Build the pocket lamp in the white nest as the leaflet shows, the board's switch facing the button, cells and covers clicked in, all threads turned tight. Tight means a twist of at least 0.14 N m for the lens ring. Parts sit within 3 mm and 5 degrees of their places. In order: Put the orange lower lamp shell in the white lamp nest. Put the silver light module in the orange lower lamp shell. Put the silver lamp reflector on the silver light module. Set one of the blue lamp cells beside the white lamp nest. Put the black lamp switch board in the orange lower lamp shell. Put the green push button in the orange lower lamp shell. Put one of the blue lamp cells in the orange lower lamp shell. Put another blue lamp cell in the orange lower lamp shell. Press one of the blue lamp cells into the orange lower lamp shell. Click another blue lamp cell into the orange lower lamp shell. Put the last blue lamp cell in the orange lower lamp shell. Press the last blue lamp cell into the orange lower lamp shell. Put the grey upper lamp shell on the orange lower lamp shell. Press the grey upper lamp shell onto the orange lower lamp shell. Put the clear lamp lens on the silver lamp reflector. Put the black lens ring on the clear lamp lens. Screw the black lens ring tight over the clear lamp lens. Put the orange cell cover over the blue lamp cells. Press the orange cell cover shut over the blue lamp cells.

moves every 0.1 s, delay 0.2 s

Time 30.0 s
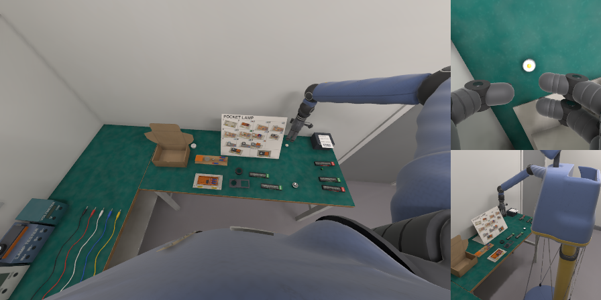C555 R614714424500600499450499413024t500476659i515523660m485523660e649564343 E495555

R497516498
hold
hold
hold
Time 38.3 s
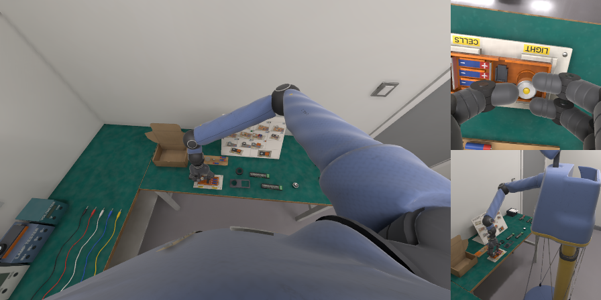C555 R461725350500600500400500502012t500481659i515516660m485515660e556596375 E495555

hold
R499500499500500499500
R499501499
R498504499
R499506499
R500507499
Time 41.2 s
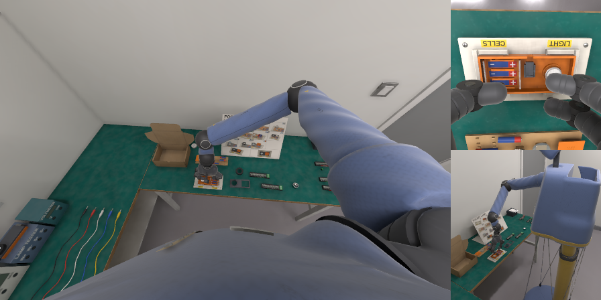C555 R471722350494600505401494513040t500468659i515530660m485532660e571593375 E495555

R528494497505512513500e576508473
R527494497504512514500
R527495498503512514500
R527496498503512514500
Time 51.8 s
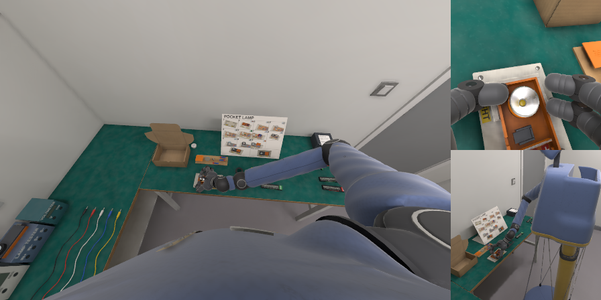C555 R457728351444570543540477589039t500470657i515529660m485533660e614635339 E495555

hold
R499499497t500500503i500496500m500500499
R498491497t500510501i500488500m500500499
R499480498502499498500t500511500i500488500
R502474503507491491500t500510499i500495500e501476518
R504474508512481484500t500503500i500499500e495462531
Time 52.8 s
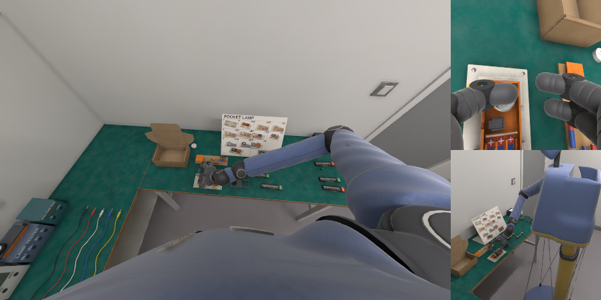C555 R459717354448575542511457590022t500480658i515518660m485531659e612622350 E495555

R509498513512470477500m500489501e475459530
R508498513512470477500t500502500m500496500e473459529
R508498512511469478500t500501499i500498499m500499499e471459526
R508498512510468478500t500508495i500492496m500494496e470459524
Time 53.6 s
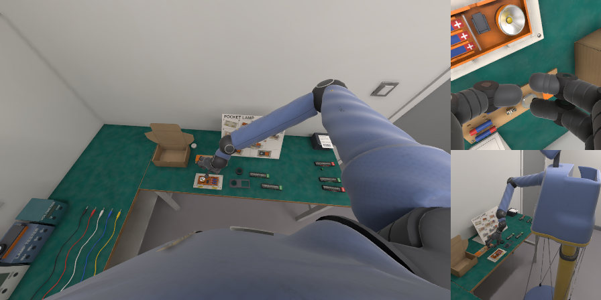C555 R468715366466588534415456530006t500485656i515512658m485515658e591587373 E495555

R507500512506466480500e478482508
R507502511504466481500e483489505
R508504510503466482500e479485506
R507505511503465483500e483494503
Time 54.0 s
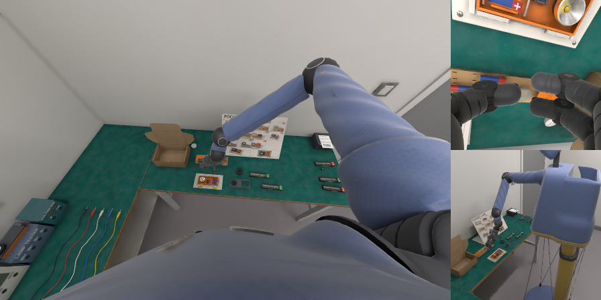C555 R472716371477593529404483477010t500483658i515515660m485515659e579574378 E495555

R506507511502465483500e485497503
R506510510500464484500e483500502
R506512510500464484500e482505501
R506514509499465485500e486511500
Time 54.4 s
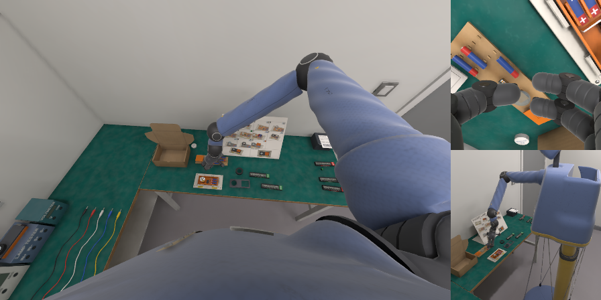C555 R476718375487596524424505435011t500483658i515516660m485516659e571570380 E495555

R505517508498469487500e488515499
R505518507498475490500
R502510503499486495500
hold
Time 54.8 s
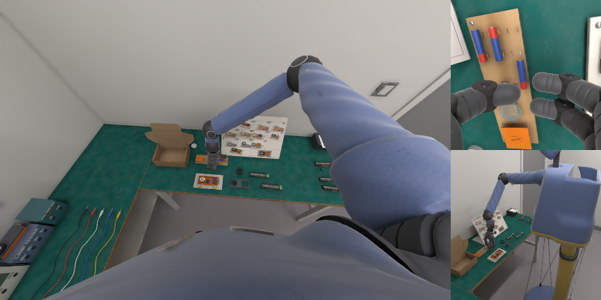C555 R479726380499598518477517404011t500483658i515516660m485516660e565574380 E495555

R499499499
hold
hold
R499503501501500499500
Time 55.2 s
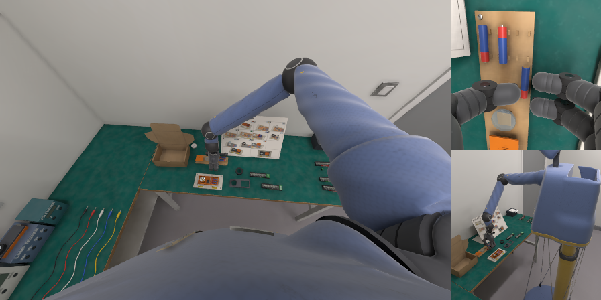C555 R480729381501599517490517402011t500483658i515516660m485516660e563575380 E495555

R499508502
R499508501501500499500e499512498
R499505500e505514497
R499503499e508514497
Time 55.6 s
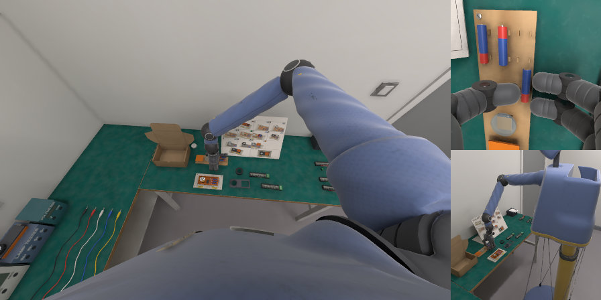C555 R480731382502598517490517402011t500483658i515516660m485516660e561576380 E495555

R500502499e508513497
Re505508498
hold
hold
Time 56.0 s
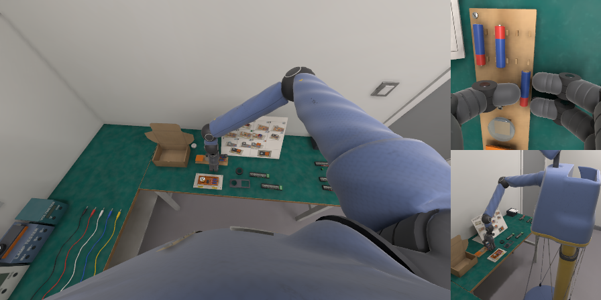C555 R480733382502598518490518402011t500483658i515516660m485516660e563582379 E495555

Rt500505500i500496500m500497500
Rt500506500i500495500m500496500
Ri500495500m500496500
Rt500504500i500495500m500496500
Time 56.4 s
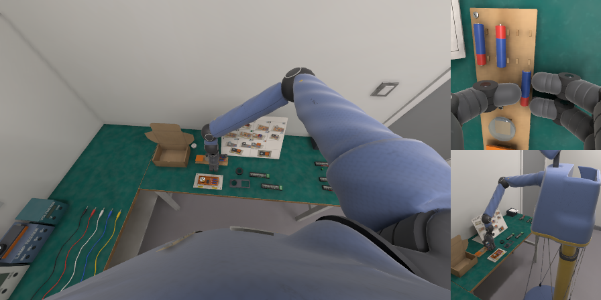C555 R480733382503598518490518402009t500483658i515515660m485515660e564582378 E495555

Rt500499499i500499499m500501500
Rt500501498i500498498m500499499
Rt500502498m500499499
Rt500503498i500498499m500498499
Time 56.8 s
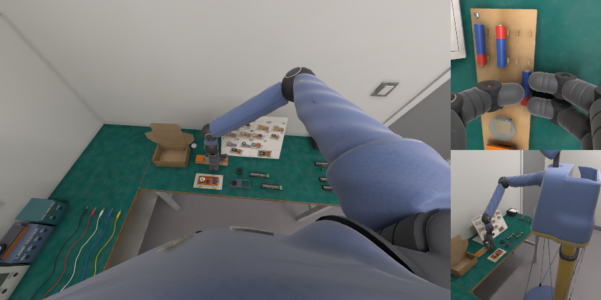C555 R480733382503598518490518402003t500486659i515512660m485512660e564582379 E495555

hold
hold
R497490498
R493481495
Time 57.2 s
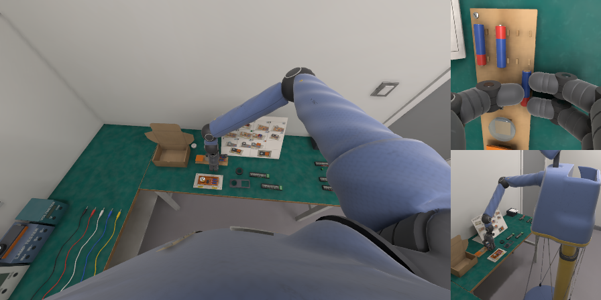C555 R480733382502598518490518402003t500486658i515512660m485512660e564582378 E495555

R484476487
R473476479
R462481472
R456488467500501499500e455504499
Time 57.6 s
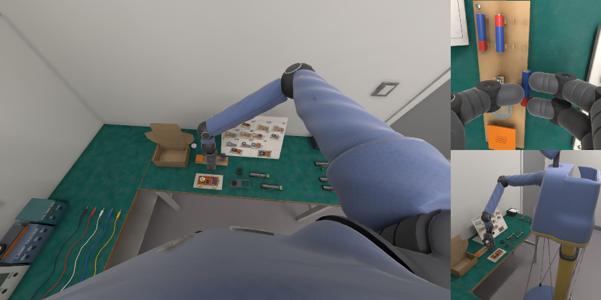C555 R475725379502598518490518402003t500486658i515512660m485512660e562579379 E495555

R454494465e452507497
R454499465e453509495
R455505467
R457510468
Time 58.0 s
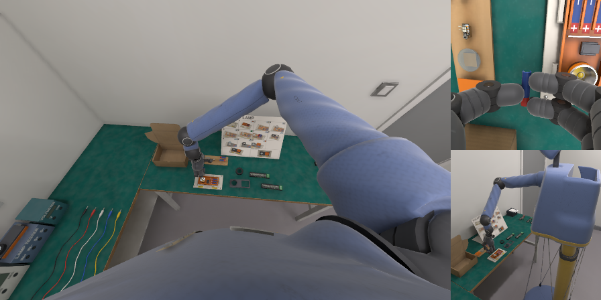C555 R457721365503598518489518402003t500486658i515512660m485512660e545580379 E495555

R464516472
R472520479
R482522486
R491520493
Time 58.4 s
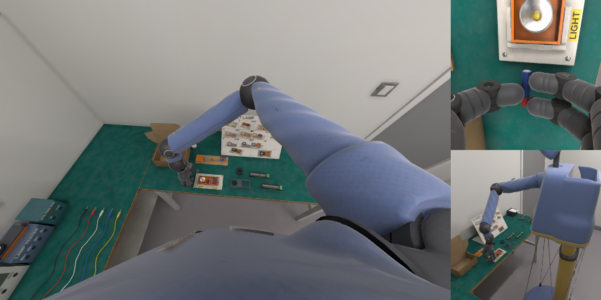C555 R440727352503598518489518402003t500486658i515512660m485512660e525587374 E495555

R497512497
R500503499t500502499
Rt500501500i500499500m500499500
Rt500499500i500501500m500501500
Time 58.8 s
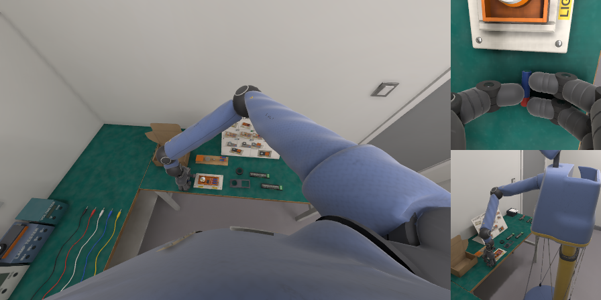C555 R436734350503598518489518402003t500486658i515512660m485512660e519595371 E495555

Rt500498500i500502500m500502500
hold
Rt500498500i500502500
Rm500501500
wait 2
R500489500500501500500t500497500i500504500m500504500e502492503
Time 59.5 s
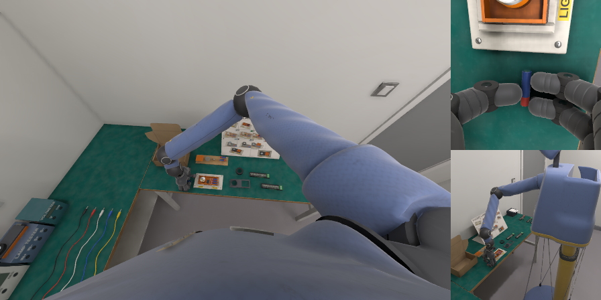C555 R436734350503598518489518402007t500484658i515514660m485514660e519595371 E495555

R503479502499503501500e507486506
R512474511496509503500t500497500i500503500
R522474521492516504500
R532480531490525505500
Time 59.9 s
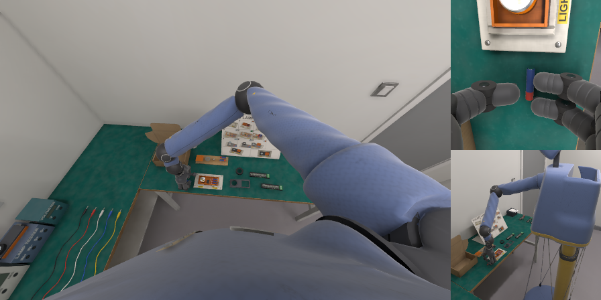C555 R438729351502599517486517402014t500481658i515518660m485518660e521591372 E495555

R538487536489532505500
R539493536492535504500e560504503
R538497536497536502500
R536500535499536501500
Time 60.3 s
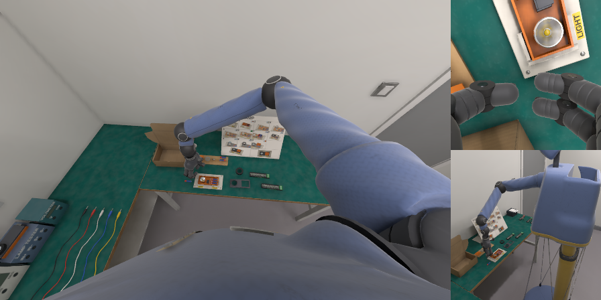C555 R452721364499600502446501416015t500480658i515518660m485518660e546589377 E495555

R537504534500535501500
R534508531500529501500
R529511527499522502500
R521513519498514502500e521509494
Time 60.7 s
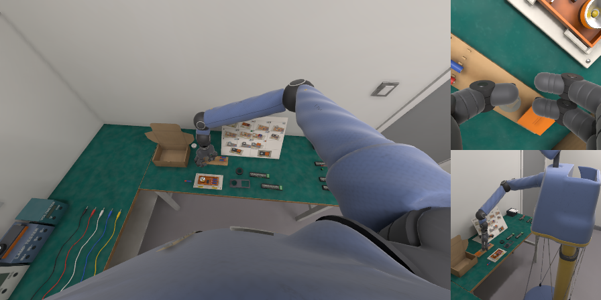C555 R466722378497600501413498450015t500480658i515518660m485518660e567592376 E495555

R513513511499508501500e511507496
R505507505500504500500
R500502500
hold
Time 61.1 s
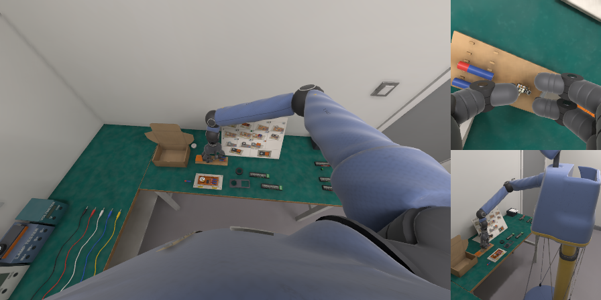C555 R476728388495600499404495474015t500480658i515518660m485518660e577596373 E495555

hold
R500503501501499500500
R499508502
R499508501501499501500
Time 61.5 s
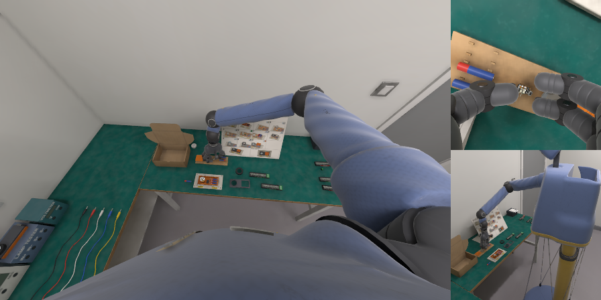C555 R477728388495600500404495474015t500480658i515518660m485518660e577596373 E495555

R499504499
R499502499
R499501499
hold
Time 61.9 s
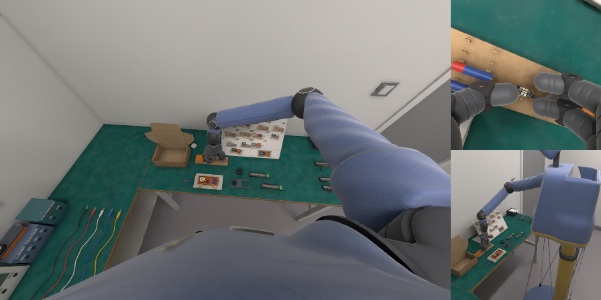C555 R476732388494600501404494473015t500480658i515518660m485518660e577598372 E495555

hold
R500499498500501499500
hold
hold
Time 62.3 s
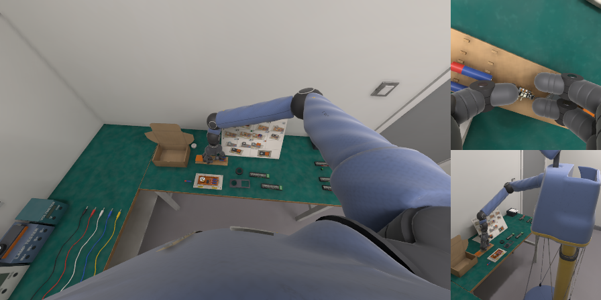C555 R476732389494600501404495473015t500480658i515518660m485518660e577598372 E495555

hold
Rt500506500i500495500m500495500
hold
Ri500495500
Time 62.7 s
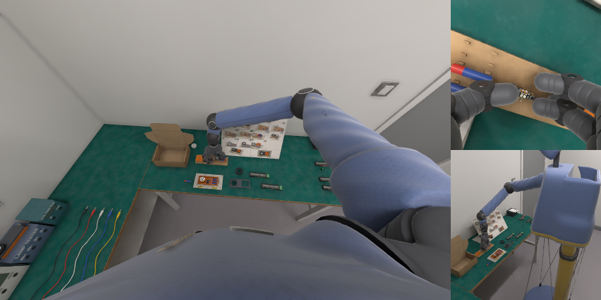C555 R477732388495600501404495473015t500481658i515518660m485518660e577598372 E495555

Rt500500499i500499500m500500499
Ri500500499m500499499
Rt500501499m500498499
Rm500499500
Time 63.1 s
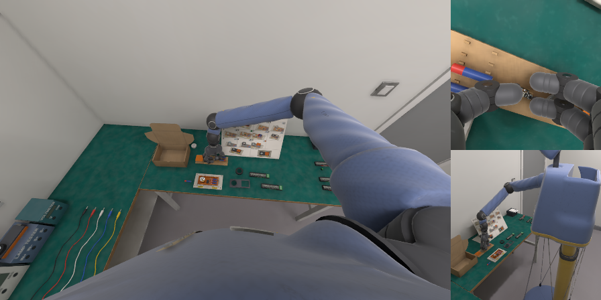C555 R477732388495600501404495473007t500485658i515513660m485515660e577598372 E495555

hold
hold
R499488496500497500500
R498478491500491500500
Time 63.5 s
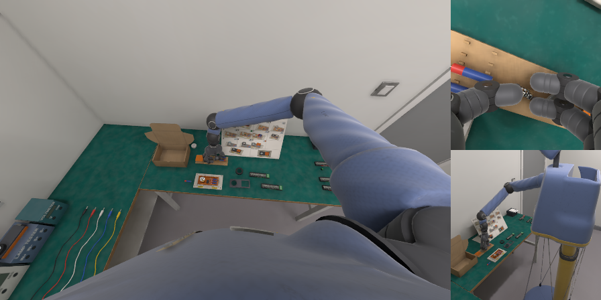C555 R477732388495600501404495473007t500485658i515514659m485515660e577598372 E495555

R496475481500480500500
R494478469499468499500e492478508
R493484466499462499500e489479508
R493491467498461500500e488485506
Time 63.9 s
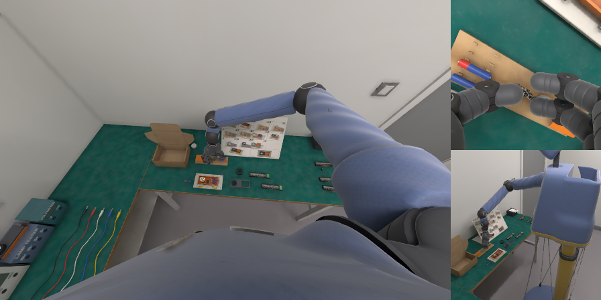C555 R476724382495600499412495452007t500485658i515514659m485515660e578594374 E495555

R494496468498461501500e487488505
R494497469498460501500e487490504
R494499468498460501500e487494503
R494502468498461502500e485494503
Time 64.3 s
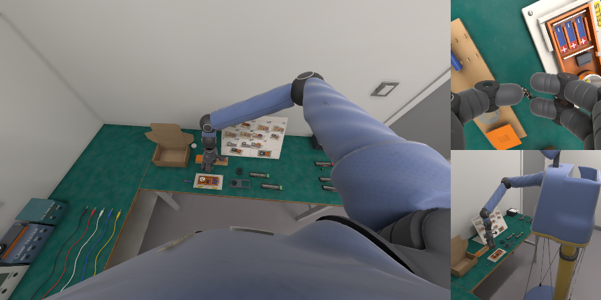C555 R473721368496600495455494411007t500485658i515514659m485515660e573585377 E495555

R494506466498462503500e483495503
R493509466498464503500
R495513471498472502500
R496515479498481501500
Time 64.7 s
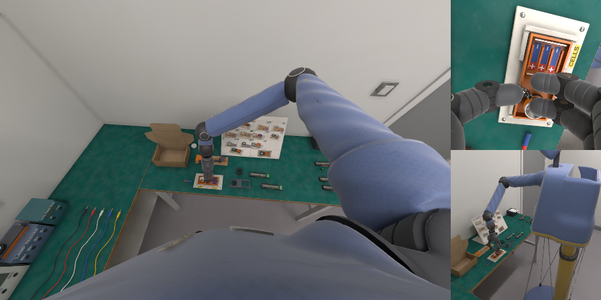C555 R471723353497600490514491401007t500485658i515514659m485515660e566582378 E495555

R498509489499491501500m500498499
R499502496
R499499499500500500500
hold
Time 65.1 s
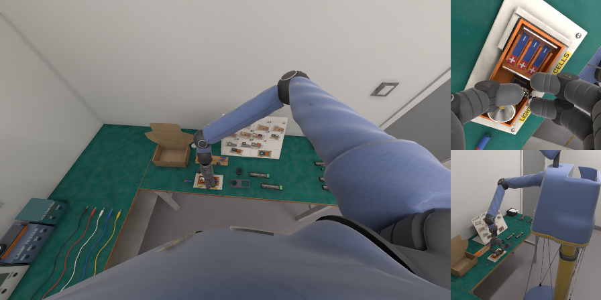C555 R470728346498599488537489408007t500485658i515514659m485515660e560585378 E495555

hold
R500500501499500503500
R500501502497501505500
R501503501
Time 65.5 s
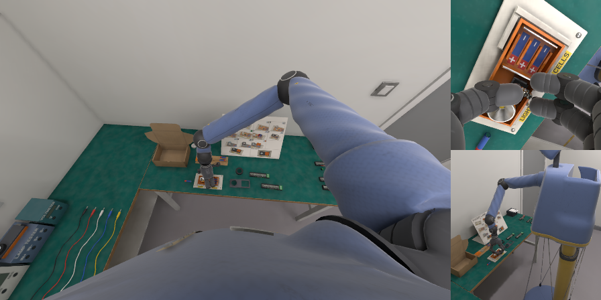C555 R470728346498599488538489408007t500485658i515514659m485515660e560585378 E495555

R500504500
R499504498
R499503498
hold
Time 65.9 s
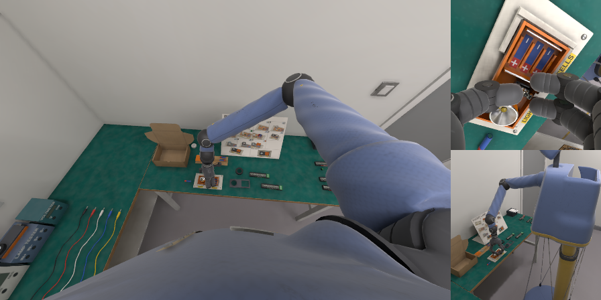C555 R470729347494599485537488408007t500485658i515514659m485515660e564587377 E495555

R500501499
hold
hold
hold
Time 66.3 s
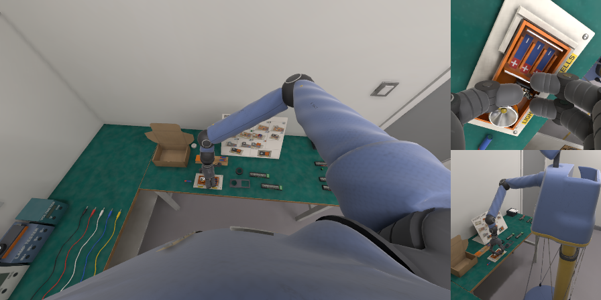C555 R470730347494599486537489408006t500485658i515514659m485515660e565587377 E495555

R501502498
R501502498499500500500
Rm500499499
Rm500499500
Rt500499500i500501500m500501500
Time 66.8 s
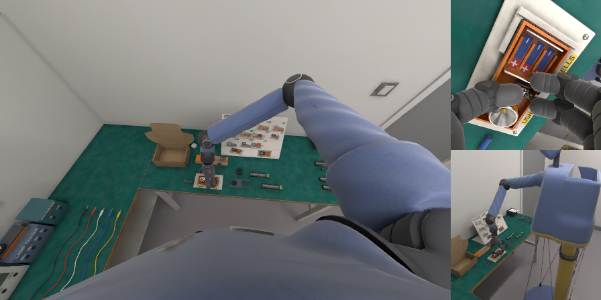C555 R470730347493599486537489408006t500485658i515514659m485515660e565587377 E495555

Rt500498500i500503500m500502500
Rt500496500i500504500m500504500
Rt500494501i500505500m500505500
Rt500491502i500505500
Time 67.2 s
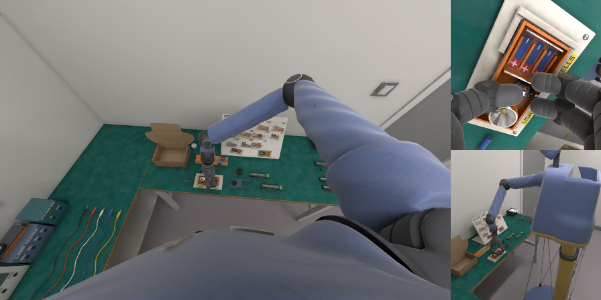C555 R470730347493599486537489408008t500485657i515515659m485516660e566588377 E495555

Rt500491503i500504501m500503500
Rt500491503i500503501
hold
Rt500493503i500502501
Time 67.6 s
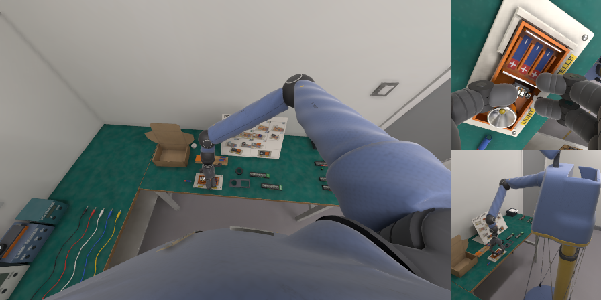C555 R470730347493599485537489408019t500479657i515520659m485521660e566588377 E495555

R499499500i500502501
R500495500t500494504i500503501
R500490499i500501500
R499486499t500500501
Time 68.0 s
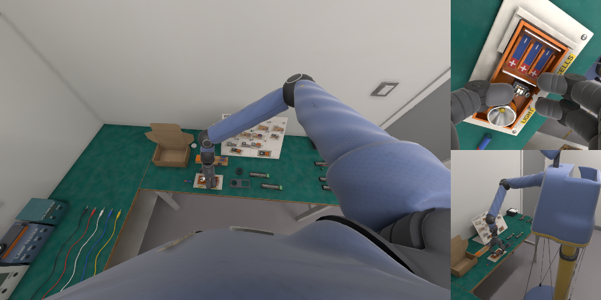C555 R470729347493599485537489408024t500475658i515521660m485521660e566587377 E495555

R499489499t500504499i500499500
Rt500505498
hold
hold
